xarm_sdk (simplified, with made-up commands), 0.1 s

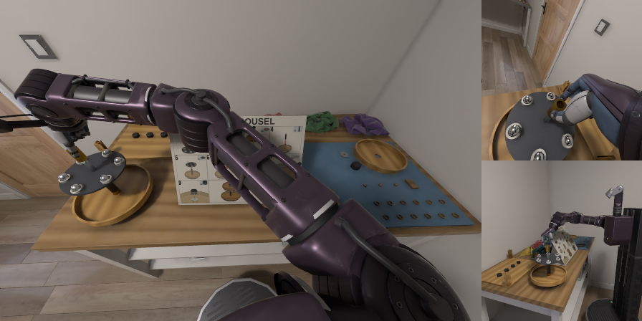R 590 218 238, -4 25 -97, 96 29 4, 8, tips 13 24 104, 13 53 106, 5 38 53, -9 36 47, -18 35 42. Base. Head -26 47. Camera 123 -36 527, 61 -30 -73, -45 -90 0
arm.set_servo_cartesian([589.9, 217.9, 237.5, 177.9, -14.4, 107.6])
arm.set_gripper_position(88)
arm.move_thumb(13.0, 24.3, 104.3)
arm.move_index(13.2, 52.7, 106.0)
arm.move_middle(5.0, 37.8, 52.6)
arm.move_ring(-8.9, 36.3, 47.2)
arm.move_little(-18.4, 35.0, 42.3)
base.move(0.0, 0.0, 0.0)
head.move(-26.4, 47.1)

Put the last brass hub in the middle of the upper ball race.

arm.set_servo_cartesian([588.8, 218.0, 221.7, 177.9, -14.4, 107.6])
arm.set_gripper_position(0)
arm.move_thumb(14.8, 40.6, 99.1)
arm.move_index(15.8, 37.2, 101.3)
arm.move_middle(5.0, 37.8, 52.5)
arm.move_ring(-9.1, 36.5, 47.2)
arm.move_little(-18.1, 35.0, 42.2)
base.move(0.0, -0.1, 0.0)
